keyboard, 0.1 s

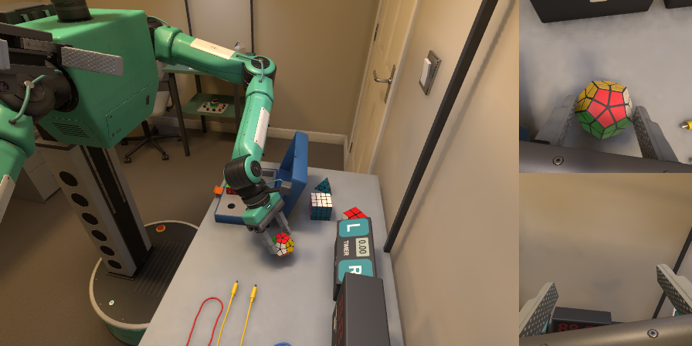R -182 78 273, 95 7 -29, -25 -36 -90, 110. L 46 601 487, 44 85 -29, -54 0 -84, 63. Base. Camera 660, -1 61 79, 100 1 0

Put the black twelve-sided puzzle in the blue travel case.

L> a3 r21 w2 x4
